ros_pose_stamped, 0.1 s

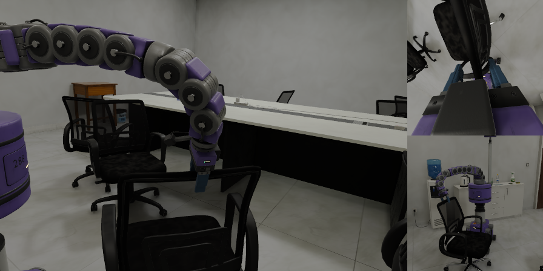R 674 -169 866, -1 34 -94, 4 -94 -34, 61. Base. Camera 513 -842 1182, 24 94 -26, 97 -24 5
pose: {position: {x: 0.6741, y: -0.1688, z: 0.8661}, orientation: {x: -0.984, y: -0.019, z: 0.004, w: 0.175}}
gripper: {position: 0.0607}
base: {forward: 0.0000, left: 0.0000, turn_left: 0.000}

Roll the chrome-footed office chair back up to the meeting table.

pose: {position: {x: 0.6739, y: -0.1688, z: 0.8664}, orientation: {x: -0.985, y: -0.020, z: 0.004, w: 0.171}}
gripper: {position: 0.0207}
base: {forward: -0.0001, left: -0.0001, turn_left: 0.000}
